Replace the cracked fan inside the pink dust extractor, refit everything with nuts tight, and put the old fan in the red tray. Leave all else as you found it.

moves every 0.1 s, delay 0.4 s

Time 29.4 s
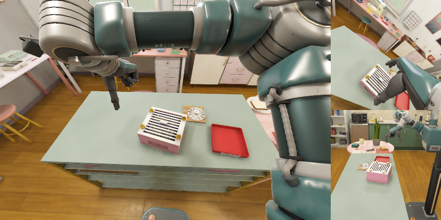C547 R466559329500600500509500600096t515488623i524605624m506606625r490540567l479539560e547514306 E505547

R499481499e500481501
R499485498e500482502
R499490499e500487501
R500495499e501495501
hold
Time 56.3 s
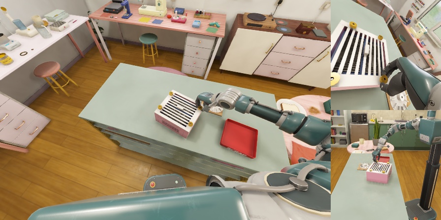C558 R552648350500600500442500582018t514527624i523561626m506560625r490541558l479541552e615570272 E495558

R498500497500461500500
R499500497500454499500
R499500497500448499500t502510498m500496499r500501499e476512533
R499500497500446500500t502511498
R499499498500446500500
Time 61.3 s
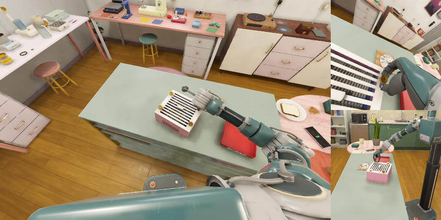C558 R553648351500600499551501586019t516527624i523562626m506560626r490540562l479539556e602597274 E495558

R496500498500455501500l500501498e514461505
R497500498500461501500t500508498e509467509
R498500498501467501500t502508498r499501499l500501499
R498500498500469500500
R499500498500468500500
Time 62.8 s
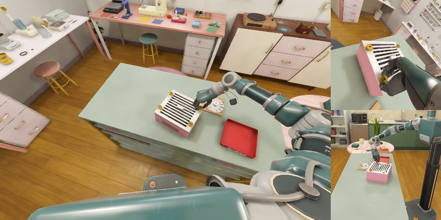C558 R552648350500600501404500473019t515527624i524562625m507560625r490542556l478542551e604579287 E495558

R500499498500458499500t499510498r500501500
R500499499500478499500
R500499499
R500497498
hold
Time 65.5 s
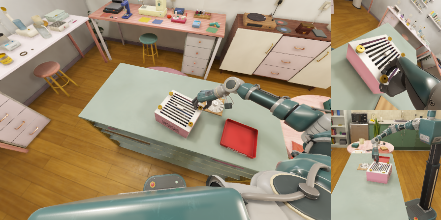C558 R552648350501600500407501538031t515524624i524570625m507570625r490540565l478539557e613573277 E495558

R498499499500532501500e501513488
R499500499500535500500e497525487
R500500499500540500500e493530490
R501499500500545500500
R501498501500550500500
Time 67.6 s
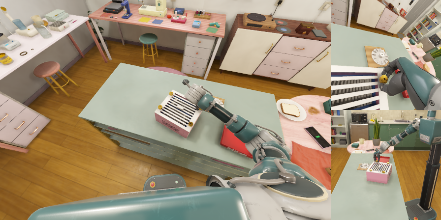C558 R553647350500600500590500544020t515526625i524562626m506560626r490540566l479539559e589607281 E495558

R498499499501444500500r500500497l500500498e544460476
R497499499501444500500t501508498r500500497l500500498
R497499499501444500500t500509498i499493498m500495498r500500497l500500498
R497499498500448500500t500510498l500501498e523460491
R497499498500455500500r500501498l500501498e516462501
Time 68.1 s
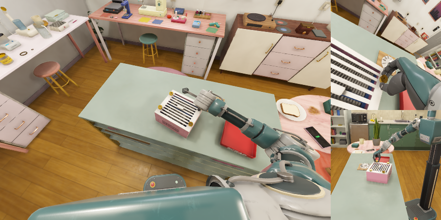C558 R553648351500600500543500590019t515527625i524562626m506560625r490540561l479539555e604595273 E495558

R497500498500459501500t501509498m500494498e511463508
R497499498501463501500r500501499l500501499e506469511
R498499498501468500500
R499500498500469500500t503510498r499501499l500501499
R499500498500468500500t502507499i500496499m500496499e496499510
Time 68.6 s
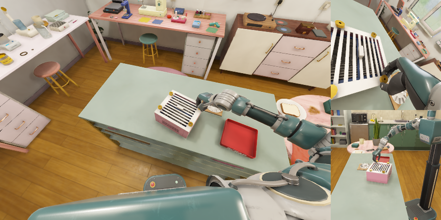C558 R552648350501600499462501592018t514528625i524562626m506561625r490541558l479540552e614579269 E495558

R498500498500466500500r500501500
R498499498500463500500t501508498i499495498m500496498l500500501
R498499497500459500500t501509498i499494499r500501500
R498500497500452500500t500508498
R498499497500446499500t500507498i499495498
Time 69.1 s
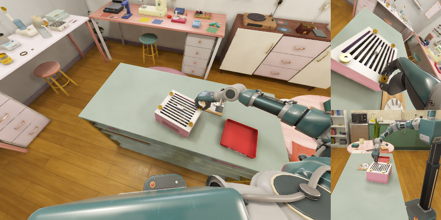C558 R552648350501600500413501548019t515527625i524562626m506560626r490542557l478542551e614571276 E495558

R499499497501444499500i499495498e469509540
R499499498500444499500t501509498
R500499498500444499500t501511498
R500499498500443499500l501500499
R500499498500443499500e469496529
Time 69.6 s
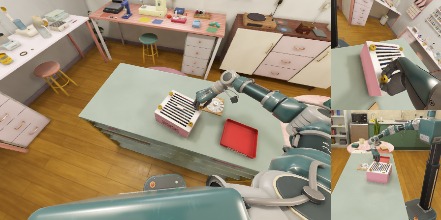C558 R552647350500600500404500472019t514526625i524561626m506560625r490543557l478542552e606577286 E495558

R500499498500452499500t500511497i499494498r500501499
R500499499501473499500
R500499499501490499500
R500497499t499509498i499495498m500497499
R499496499t499507499i499495499m500498500
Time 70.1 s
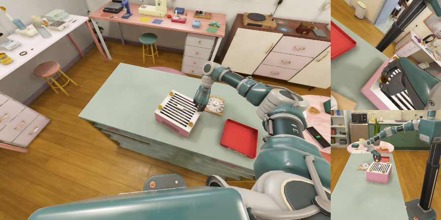C558 R552647349499600499481499402018t516527625i524561626m506559625r490543557l478542551e588577305 E495558

R499496499t499508498r500499501l500500501
R499496499t500509498m500497499
Rt500510498i498494498m500496498
Ri498493498m500495498r500501499l500500499
hold
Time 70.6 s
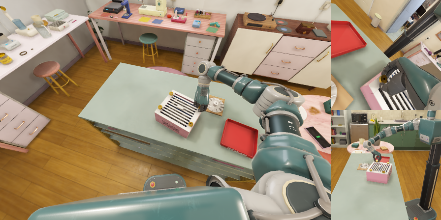C558 R552646349500600500490500401019t515527625i524562626m506560626r490543556l478542551e587576306 E495558

hold
R499499499t500506499i500496499m500497499
R499501499t500501500i500499500m500499500l500500501
Rt500499500i500501500m500501500r500500501
R499501499500504500500t500499500i499502500m500502500
R499502499500523500500t500498500i499502500m500503500
R500501499500544500500t500497500i500503500m500503500
R501500498500554500500t500495499i500507499m500509499r500498502l501499502e527502476
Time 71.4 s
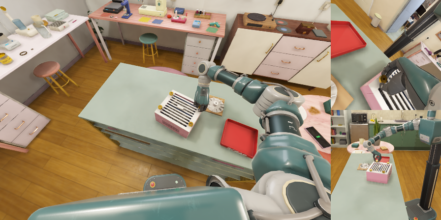C558 R552646349500600500490500401021t515526625i524563626m506561626r490543556l478542552e587577307 E495558

R499499498500557501500t500498499i500506499m500507499r500498503l501499503
R498499499500557501500t501500500i500503500r500499502l501498505
R499499499500557501500r500497504e533494464
R499499499500556501500t500501500l500499504
R499499499500555501500t500501500r500498503l500500502
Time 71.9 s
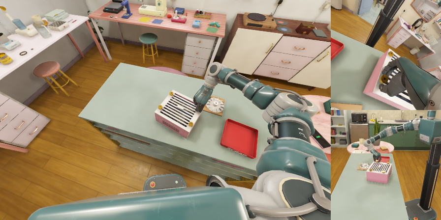C558 R552647349501600500425501433033t515522624i523570625m506569625r490542559l478541554e597578297 E495558

R499499500501550501500r500500502l500500502
R499499500501543501500
R498499499501539501500r500501501
R498500498500535501500r500501501
R498499498500533501500
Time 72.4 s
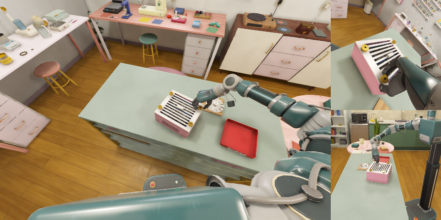C558 R552647350501600499404501527032t515523625i524570626m506570625r491539564l478539559e612573279 E495558

R499499498500532501500r500501501e503505489
R499499499500534500500e500516488
R499500499500536500500e496526489
R500499500500539500500e492533490
R501499500500545500500
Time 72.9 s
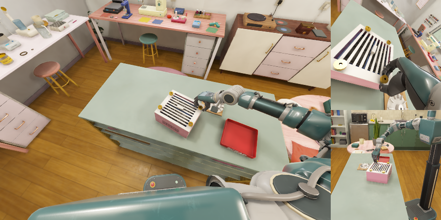C558 R552647350500600500439500580032t515523625i524570626m506570625r491540565l478539560e616571272 E495558

R501499500500552500500
R500499500500555500500
R500500500500557500500t500502500i500497500m500499500
R500500499499557500500t500506500i500493500m500495500
R499500498498556500500i500493500
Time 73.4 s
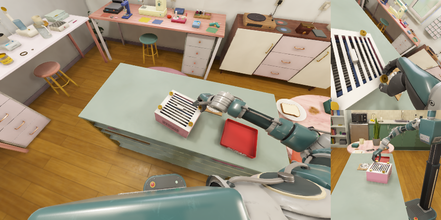C558 R553647350500600500502500600032t515523625i524570626m506570625r491540566l478539560e612583268 E495558

R498499497498540499500t500501500i500493500m500495500
R498499498499519498500i500493499m500495500
R500500499i500498499m500495500
Rm500495500
Rm500495500
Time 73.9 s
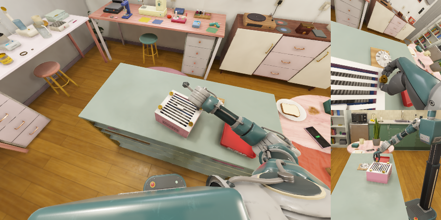C558 R553647350498600500586501551023t514526625i524563626m506566625r491540566l478539560e593605278 E495558

R498499499500500500500m500497500
Rt500507498i499497499m500498498
R498500499500484500500t501512498i499495499m500496498r499500498l501500498
R498500500500461500500t501513497i499494498m499495497r499500497e535477484
R498499499500447500500r500500497l501500497
R498499499501444500500t501510497r500500497
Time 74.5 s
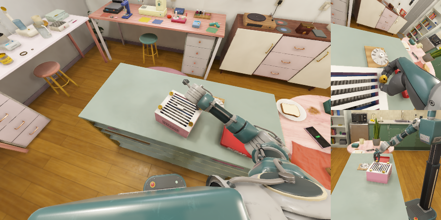C558 R553647350500600500590500544021t515525625i524562625m506560626r491540566l478539560e588608280 E495558

R497499499501443500500m500495498r500500497l501500498
R497499499501443500500t500510498r500500497l500500498
R497499498500448500500r500500497l500500498e524458492
R496499498500455500500l500500498e517459502
R497500498500459501500t500509498r500501497l500501498e511463508
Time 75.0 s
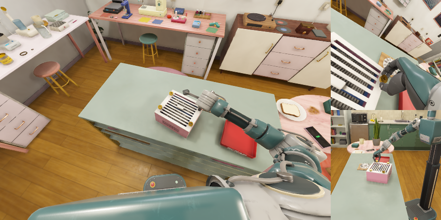C558 R553647351500600500533500594018t515527624i524562625m506560625r490540562l479539556e608591270 E495558

R497500498500463501500l500501498e506470510
R498499498501468501500
R498499498501469500500e499491509
R499500498500468499500t502510498r500502499l500501499
R499500499500465499500
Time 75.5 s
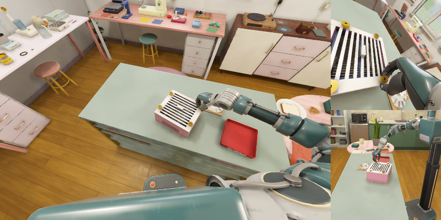C558 R552647350501600499449501586018t514527624i524561625m506560625r490541558l479540553e615572271 E495558

R498499498500462500500
R498499498500458500500
R498500498500451500500
R498499498500446500500e473512536
R499499498500444500500
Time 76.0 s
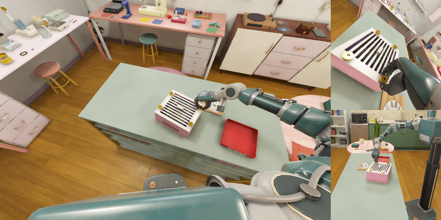C558 R552647350501600500409501542018t514527624i524561625m506560625r490543556l478541551e613572277 E495558

R499499498500443499500
R499499498500443499500
R500499498501443499500e467498533
R500499498501444499500
R500499498501454498500
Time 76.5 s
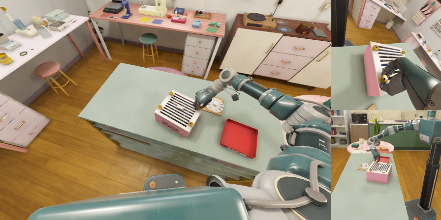C558 R552647350499600500413499451018t515527625i524561625m506560625r490543556l478541551e599578295 E495558

R500499499500475498500
R500499499500491499500
R500498499
R499497499
R499497499
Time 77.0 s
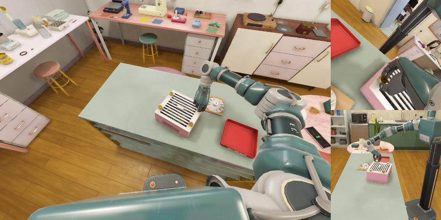C558 R552647349499600500486500401018t515527625i524561625m506559625r490543556l478541551e587577306 E495558

R499498499
Rt499510498i499495499m500496499r499501500
hold
hold
hold
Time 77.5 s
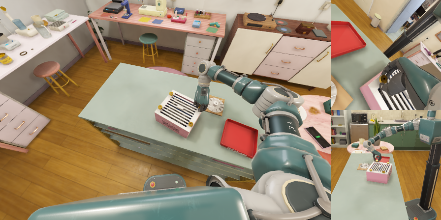C558 R552646349500600500490500401018t515527625i524561625m506559625r490543556l478541551e587577306 E495558

R499494499
R500490498500501500500t501509498m500496498
R502484498500506500500t501508498i499496499
R504482497500511500500r500499501
R509487496500519500500t501507498l501500501
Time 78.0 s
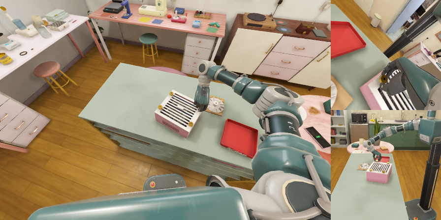C558 R552646349500600500490500401018t514527625i524561625m506560626r490543556l478541551e587577306 E495558

R515496494500526500500m500497498e520497484
R521506492500530500500r500500501e524498478
R525513490500532500500t500507499m500497499l500500501e525500474
R528519489500533500500
R529523488500533500500i500496499
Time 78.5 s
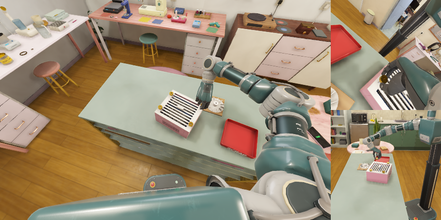C558 R556639348500600500469500405019t514527624i523561626m506560625r490542557l478541552e594574301 E495558

R525525490500532500500r500499501
R519526492500532500500
R512527495501532500500
R506527496501532500500
R502531497500533500500e508503483
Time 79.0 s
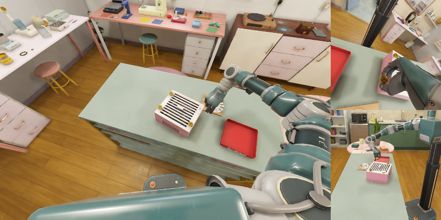C558 R570649343500600499420500439019t514527625i524561626m506560625r490542558l478541553e606576286 E495558

R500535498500532500500
R499533499501528500500
R498526499501523500500
R498517499501515500500
R499510499501508500500
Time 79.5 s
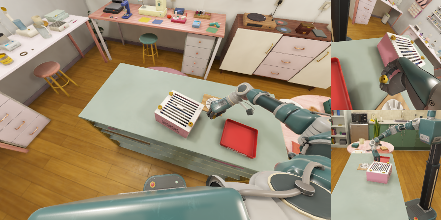C558 R575663342500600499401500490019t514527625i524561626m506560625r490542559l478541553e611577278 E495558

R499506499
R499504499t501505499i499497499m500498499
R498501499t500502500i500499500m500499500
R498499499500499500500t500499500i500501500m500501500
Rt500499500i500501500m500501500
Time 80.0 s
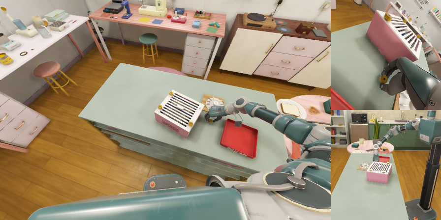C558 R575675342500600500403500526019t514527625i524561626m506560625r490542559l478541553e611581274 E495558

Rt500498500i500502500m500502500
Rt500498500i500503500m500503500
Rt500495500i500507500m500507500r500500501l500500501
Rt501494500i500510500m500511500r500500503l500500502
Rt501497500r500500504l501498505
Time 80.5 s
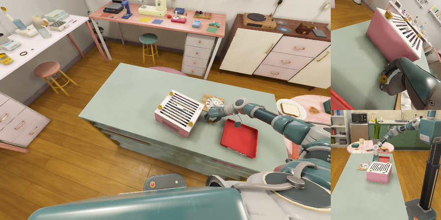C558 R575676342500600500403500525022t514525625i524562626m506561626r490542559l478541553e611581274 E495558

hold
Rr500500502
R499498499r500500502l500500502
R499493499t500501500
R499487499
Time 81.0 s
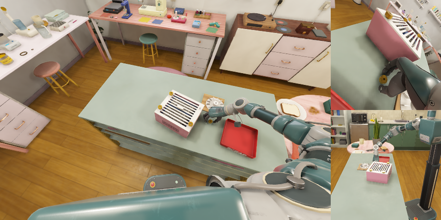C558 R575676342500600500403500525038t515519625i524572626m506572626r490541561l478540555e611581274 E495558

R499476498500504500500r500499501
R499466498500508500500
R497460498500514500500r500499501
R495461497500519500500
R493464496500525500500
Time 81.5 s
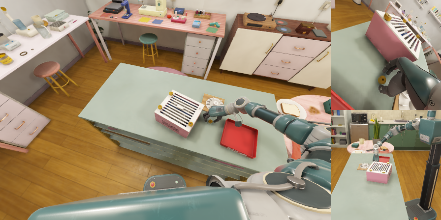C558 R574673342500600500403500526038t515520625i524574626m506573626r490541565l478539559e613578272 E495558

R491468496500528500500t500502500i499498500m500498500
R489474495500526501500
R488480494500524501500
R488483494500523501500
R487487493500521501500
